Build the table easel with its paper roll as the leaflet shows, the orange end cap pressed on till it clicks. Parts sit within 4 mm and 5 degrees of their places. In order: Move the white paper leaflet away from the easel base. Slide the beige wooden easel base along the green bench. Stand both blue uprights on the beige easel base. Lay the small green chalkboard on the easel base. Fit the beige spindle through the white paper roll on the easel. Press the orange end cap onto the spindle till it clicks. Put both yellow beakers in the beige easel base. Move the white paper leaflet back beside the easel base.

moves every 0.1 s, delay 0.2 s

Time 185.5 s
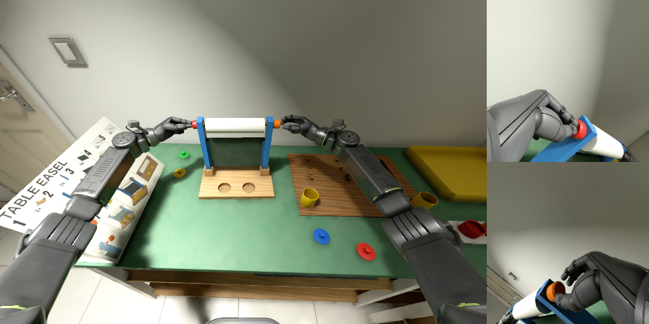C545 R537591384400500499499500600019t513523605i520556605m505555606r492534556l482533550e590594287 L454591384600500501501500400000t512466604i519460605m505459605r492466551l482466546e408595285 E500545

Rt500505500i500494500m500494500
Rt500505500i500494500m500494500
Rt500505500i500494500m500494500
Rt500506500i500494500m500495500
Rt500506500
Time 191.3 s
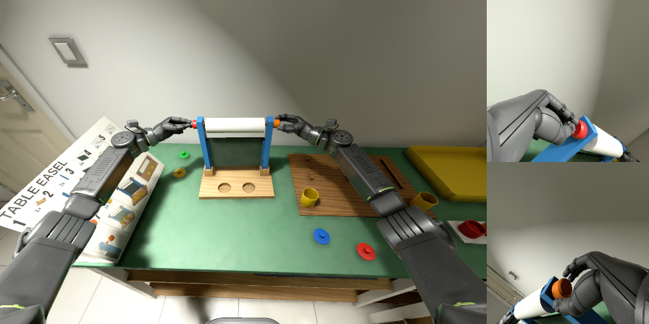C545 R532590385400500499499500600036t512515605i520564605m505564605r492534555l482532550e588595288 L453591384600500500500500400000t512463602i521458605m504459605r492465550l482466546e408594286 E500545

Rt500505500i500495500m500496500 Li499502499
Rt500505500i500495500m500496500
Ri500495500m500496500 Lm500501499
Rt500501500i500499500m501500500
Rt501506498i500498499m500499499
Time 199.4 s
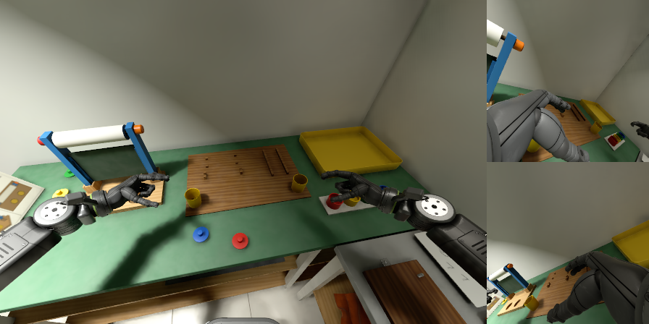C545 R560602325403526501501501600066t513500606i520579606m505580605r492533555l483533550e622588229 L445601322596526498498501400071t512503604i519420607m505418605r492466555l482467550e378586230 E500545

R500508531499502468500r500500501 L507508519502501531500i500496498
R499508532500502468500 L507509519502501531500i500496498
R498509533500503468500 L508509521502500532500i500496498
R496510535500503468500 L509510522502500532500
R496510535500503468500 L510510523502500532500
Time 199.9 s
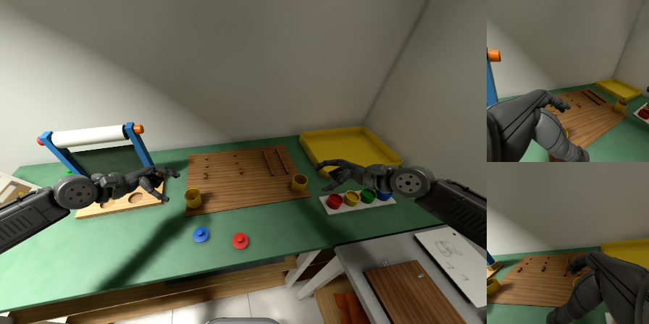C545 R559608339426567500503503600072t513497604i520582605m505582605r492534556l482533550e625576246 L448607331574567496493502400071t512503604i520420607m505418605r492466555l482467550e373572245 E500545

R495510535499502468500 L510510522502500532500i501496498
R495510533499502468500 L511510522502500532500i501496498
R494510533499502468500 L511510521502501532500i501496498
R494512532500501468500 L512512520502501532500i500496498
R493516531500501469500e467501545 L512516519502501531500e528505544
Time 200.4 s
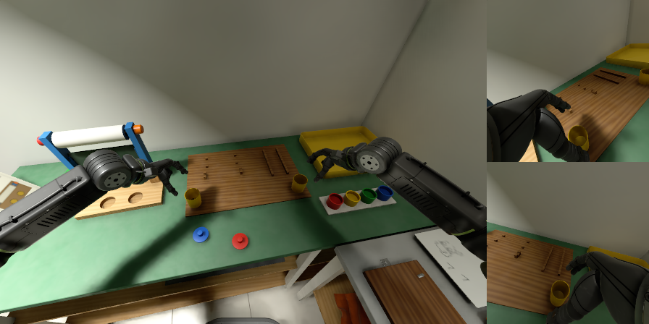C545 R559613352461592501507502600072t513497604i520582605m505582605r492534556l482533550e616585264 L451613340539592498492501400072t512503604i520420607m505418605r492466555l482467550e381584260 E500545

R494528526500501474500e472500535 L511527516502501526500e522498536
R496540519500501480500e477504524 L507539512502501520500e517500525
R498545511500500488500 L504544507501501513500e513507512
R499542504 L502541502
R499529500 L501528499
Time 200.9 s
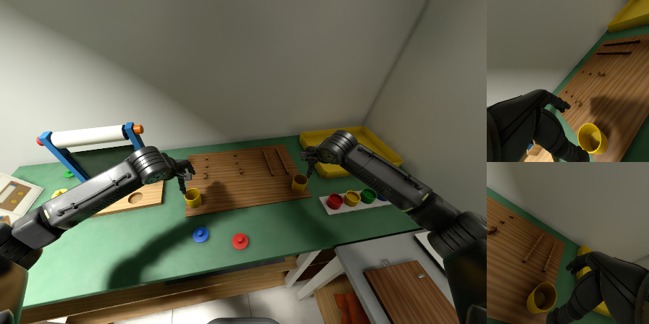C545 R558624363496600500509500600072t513497604i520582605m505582605r492534556l482533550e605586279 L454624347503600499491500400072t512503604i520420607m505418605r492466555l482467550e391587275 E500545

R499515499500500499500
hold
L500501499
hold
hold
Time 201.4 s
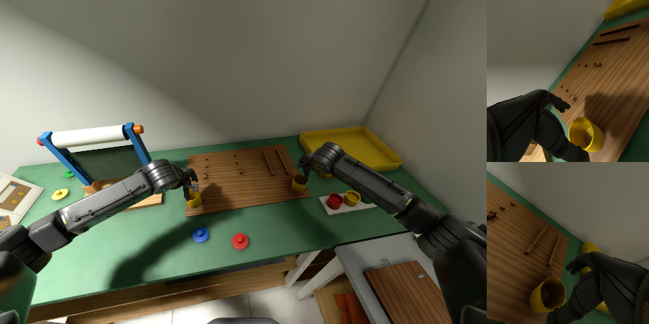C545 R558633364500600500509500600072t513497604i520582605m505582605r492534556l482533550e602590280 L455633347499600500490500400072t512503604i520420607m505418605r492466555l482467550e394590275 E500545

R500512498 L497512499500499499500
R500523498 L495523499
R499531498 L495532499
R499529499 L497531498
R500521499 L499522498501499500500
R500511499 L500512498
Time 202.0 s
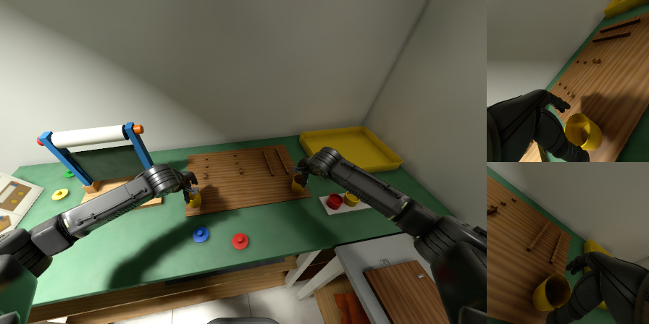C545 R558637364500600500509500600072t513497604i520582605m505582605r492534556l482533550e601592280 L454637347500600499491499400072t512503604i520420607m505418605r492466555l482467550e394592274 E500545

hold
L500501499
hold
hold
hold
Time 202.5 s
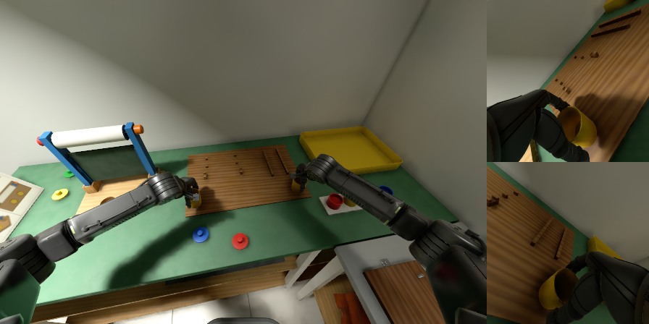C545 R558644364500600500509500600072t513497604i520582605m505582605r492534556l482533550e600594279 L453644347500600500492500400072t512503604i520420607m505418605r492466555l482467550e395594273 E500545

Rt500504500i500497500m500497500 Lt500496500m500503500
Rt500506500i500495500m500495500 Lt500494500i500498498m500506500
Rt500506500i500495500 Lt500494500i500498498
Rt500506500i500495500m500495500 Lt500494500i500498498m500505500
Rt500506500i500495500m500495500 Lt500494500i501497498m500505500
Rt500506500i500495500m500495500 Lt500494500i501497498m500505500
Rt500505500i500495500m500495500 Lt500495500i501492498m500505500
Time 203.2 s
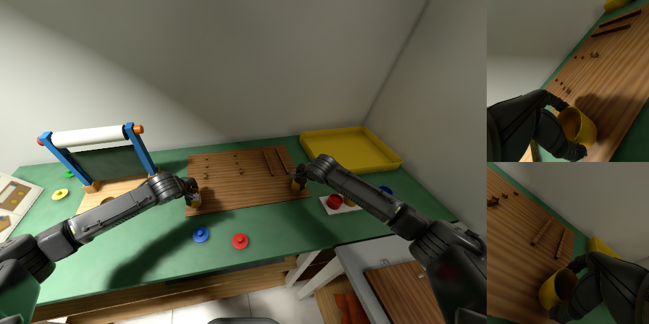C545 R558644364500600500509500600059t513504604i520575605m505576605r492534556l482533550e600594279 L453644347500600500492500400061t513496604i519421607m505424605r492466555l482467550e395594273 E500545

Rt500505500i500495500m500495500 Lt500495500i500492498m500505500
Rt500500501i500499500m500495500 Lt500500501m500502500
Rt500502500i500499500m500499500 Lt500496500i500499500
Rt500508500i500498500m500498500r500500499 Lt500491500i500503501m500503500r500500498l500500498
Rt501513499i500495500m500497499r500500497l500500498 Lt500488499i500505502m500504500
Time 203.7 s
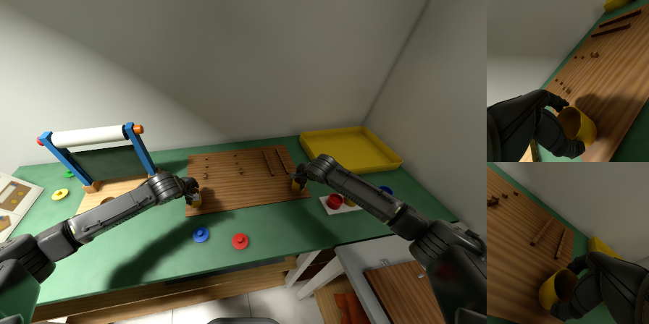C545 R558644364500600500509500600051t513507605i520571605m505570605r492534556l482533550e600594279 L453644347500600500492500400058t513492605i520414605m505429605r492466555l482467550e395594273 E500545

Rm500496499l501500498 Lm500505499r500500497
Ri499494500m500495499 Lt500491499m500507499l501500498
Rm500494499r500500498l501501498 Li500501500m500508499r500500498
Rr500500498l500500498 Li500501500m500509499r500500498l501500498
Rr500500498 Lr500500498l500500498
Ri500494500r500500498l500500498
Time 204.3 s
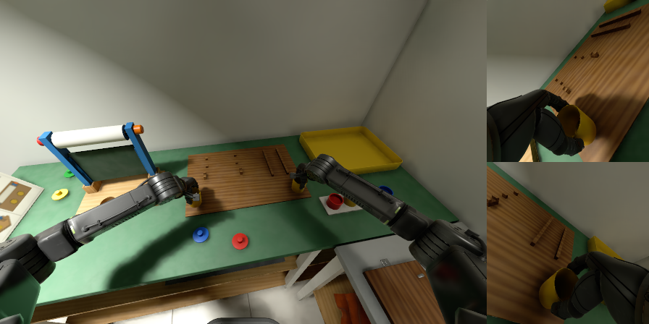C545 R558644364500600500509500600049t513509605i520571605m505571605r492534552l483534547e600594279 L453644347500600500492500400052t513488605i520419607m505428605r492466552l483467547e395594273 E500545

Lr500500498l500500498
R500492499t500511499r500500498l500501498 L500494499
R500480499 L500485499
R500466499 L500474499r500499498l500499499
R500456498r500501498l500501499 L500465499
R498449494500498500500 L500459498500501500500
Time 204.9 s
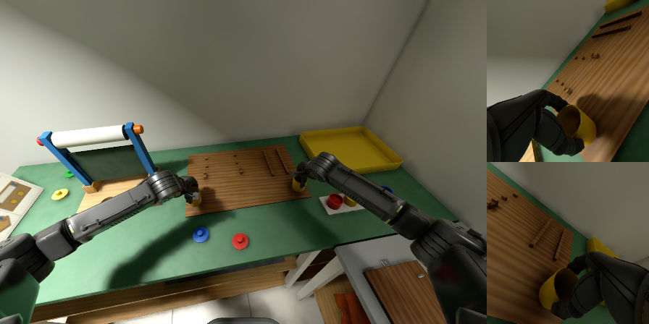C545 R558641364500600500509500600049t513509605i520571605m505570605r492534549l482534544e600593279 L453642347500600500492500400052t513488605i520420607m505428605r492467549l482467544e394594273 E500545

R495447487500495500500e513478503 L501455497e494481508
R491449477500491500500e519471499 L503454493500503500500
R486456464500487500500t501511499r499501499e524467494 L506454488500506500500e491474507
R482462454500483500500e526467489 L508455481500509500500t499492499r499499499l500499499e488468505
R480467447499481500500e524473485 L511457475500513500500e486463503
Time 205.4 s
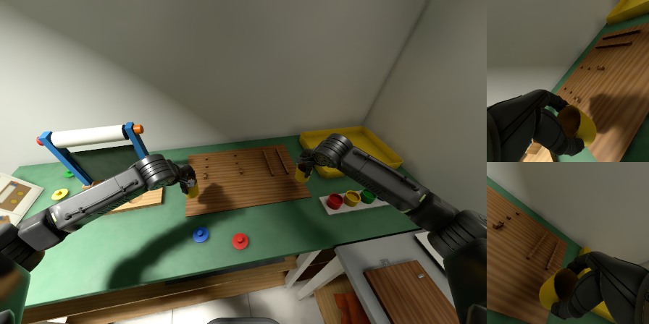C545 R556621360500600500503500600049t513509605i520571605m505570605r492535547l482535543e605586280 L454625346500600500490500401052t513488605i520420607m505428605r492466548l482466544e392587275 E500545

R479470445499480500500e521478484 L512460472499514500500e487462502
R479472446499480500500e518478485 L512464471499514500500e489468500
R481476452499482500500e515478487 L511470474499513500500e490474499
R484480459499485500500 L509475478500511500500e494478499
R489486470499489501500 L507482484500508500500e496482500
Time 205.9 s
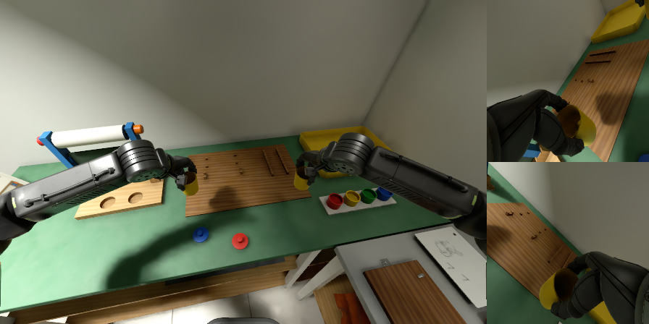C545 R548608341500600501478499597049t513509605i520571605m505570605r491536547l482535543e614575274 L458609337500600500473500404052t513489605i520420607m505428605r491465547l482465543e387574276 E500545

R493492482 L504489490499505500500
L502495495
R499498497
hold
hold
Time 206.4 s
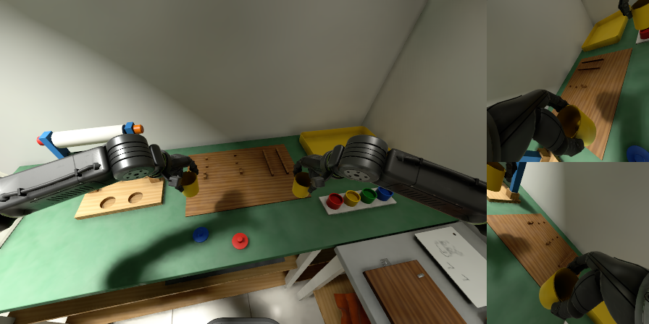C545 R544604332500600500466500594049t513509605i520571605m505570605r491536547l482535543e618570271 L460604332500600500465500406052t513489605i520420607m505428605r491465547l482465543e385568276 E500545

B500503501
B500510503
B500520507
R496499499500500499500 B499531511
B499541515
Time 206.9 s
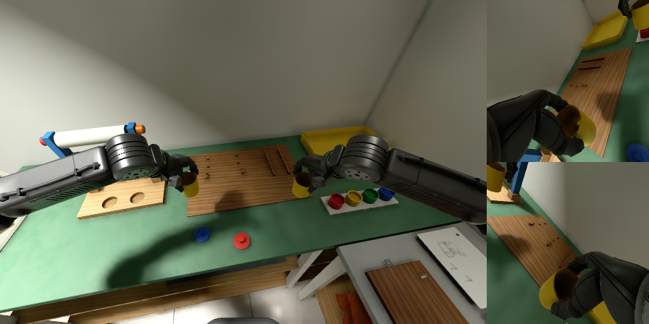C545 R544604331499600500466500594049t513509605i520571605m505570605r491536547l482535543e617570271 L460603332499600500465499406052t513489605i520420607m505428605r491465547l482465543e384567276 E500545

B499549518
B499556520
B498561522
B498565523
B497567524
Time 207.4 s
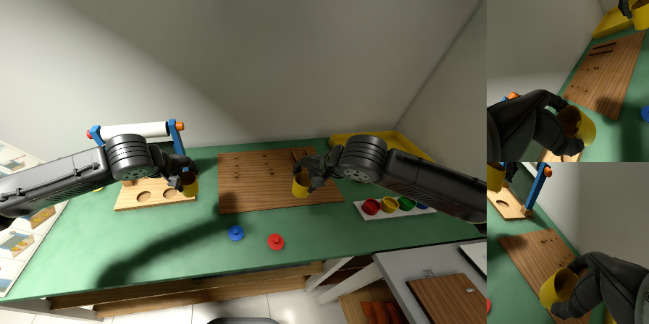C545 R544604331500600500466500594049t513509605i520571605m505570605r491536547l482535543e621570271 L460604332500600500465499406052t513489605i520420607m505428605r491465547l482465543e388567276 E500545

B498567524
B498565524
B498562523
B498557520
B499551518
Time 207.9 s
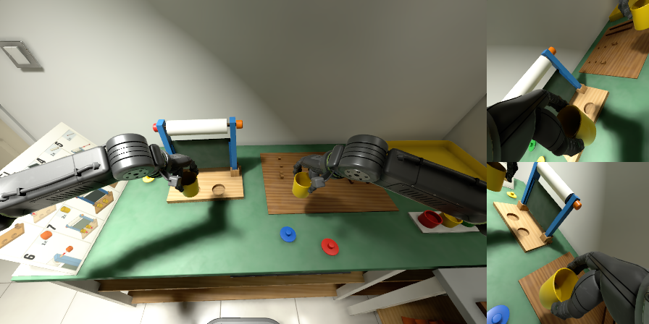C545 R545604331500600500466500594049t513509605i520571605m505570605r491536547l482535543e622570270 L460604332500600500465500406052t513489605i520420607m505428605r491465547l482465543e389567276 E500545

Rt502511499i498494500m500495500 B499543515
B499533512
B499523508
R504500499 B500512505
hold
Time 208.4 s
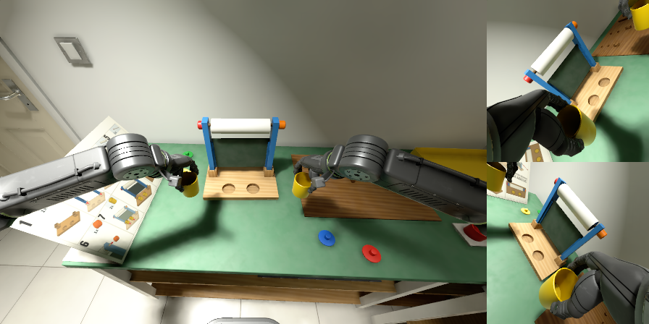C545 R545604331501600500466500594049t514509605i519571606m505570606r491536547l482535543e621570271 L461604332500600500465500406052t513489605i520420607m505428605r491465547l482465543e388567276 E500545

hold
Rt499511499m501495499
hold
hold
hold
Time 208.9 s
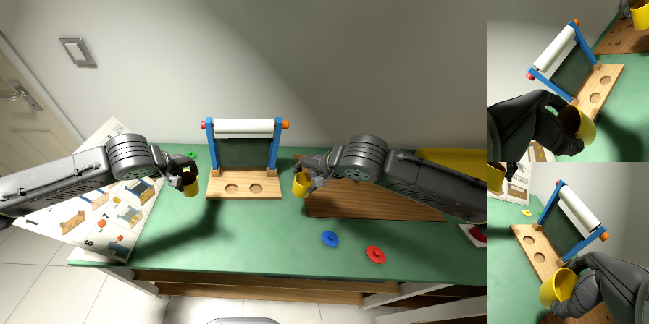C545 R544604331500600500466500594049t514509605i519571606m505570606r491536547l482535543e617570271 L460604332500600500465499406052t513489605i520420607m505428605r491465547l482465543e384567275 E500545

hold
hold
R492504507500499500500 L509504507500501500500
R481509516500498500500 L517510516500502500500
R470516526500497501500 L528517526500503499500
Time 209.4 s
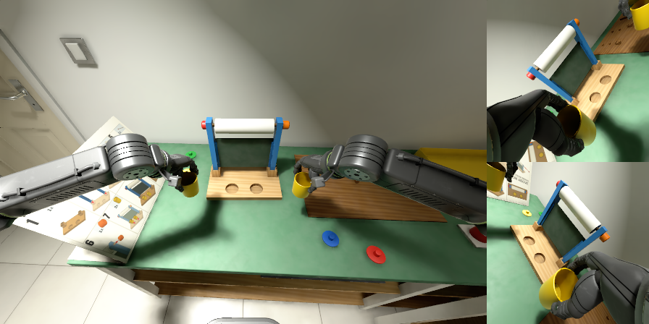C545 R544604331500600500466500594049t513510605i519571606m506571606r491536547l482535543e617570271 L460604332500600500465500406052t513489605i520420607m505428605r491465547l482465543e384567276 E500545

R462520534500496501500 L535521534501504499500
R457523538500495501500 L540524537501505499500
R455524539500495501500 L542525539501505499500
R455525539500495501500 L543527538501505499500
R457527538501495501500 L541529537501505499500
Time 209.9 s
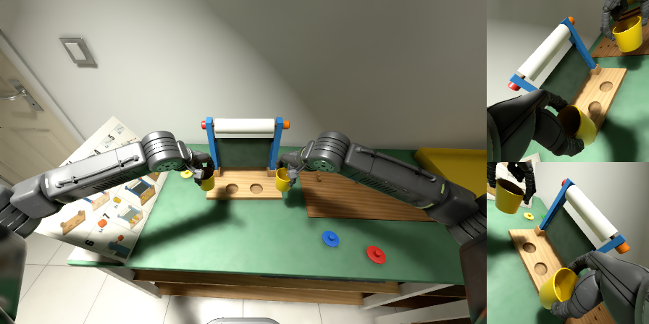C545 R532611343499600499462501592049t513510605i519571606m506571606r491536547l482535543e608576282 L472611343501600499460500408052t513489604i520420607m505428605r491465547l482465543e394573285 E500545

R462531534501495501500 L535533533501504499500
R470536529 L528536528501503499500e533515515
R480540521501498500500 L518540520501502499500
R488541514501499500500 L511540514
R494539509e486514501 L505538509
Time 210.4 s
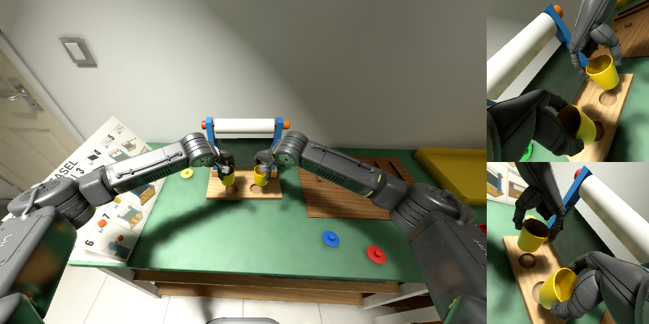C545 R517623357498600498456501590049t513510605i519571606m506571606r491536547l482535543e591582293 L486624357502600499455500411052t513489604i520420607m505428605r491465547l482465543e410579295 E500545

R498534505 L502533505
R499523503 L501523502
Ri501494499m499495499
L499504499501500500500
hold
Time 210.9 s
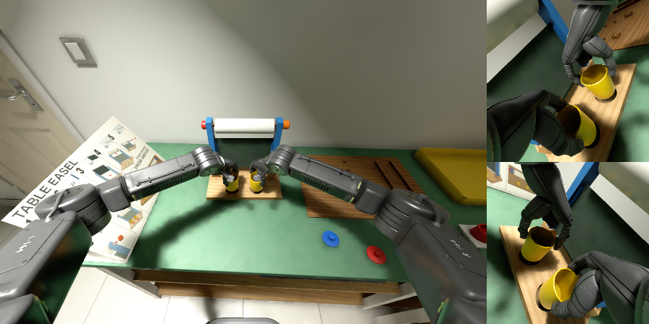C545 R514637361498600499455500589049t513510605i519571606m506571606r491536547l482535543e585588294 L489637361502600500454501411052t513489604i520420607m505428605r491465547l482465543e416585296 E500545

hold
hold
R500504499 L500504500
R501508500 L500508500
R501512500 L500512500501501499500
R500512500 L500512499
